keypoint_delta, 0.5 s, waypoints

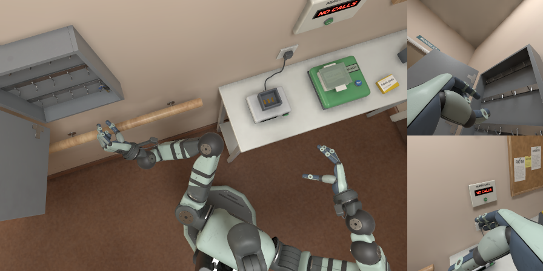R 324 813 75, -75 45 48, 47 -15 87, 81, tips 13 -10 103, 18 89 104, 3 90 105, -11 90 102. L -337 845 200, -47 -29 84, 44 75 50, 12, tips 13 -22 104, 13 -58 106, 6 -37 62, -8 -34 55. Camera 1281, -1 98 19, 100 1 0

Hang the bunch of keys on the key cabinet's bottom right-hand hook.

done
